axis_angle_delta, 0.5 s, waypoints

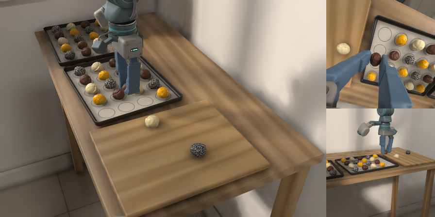R 586 147 71, 0 0 -100, -7 100 0, 26. Camera 353 -584 555, 34 73 -59, 91 -42 0

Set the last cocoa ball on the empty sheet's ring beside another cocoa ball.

position: -0.9 0.9 -1.6; rotation: 0.02 1.00 -0.07 0.3; gripper: 2.3
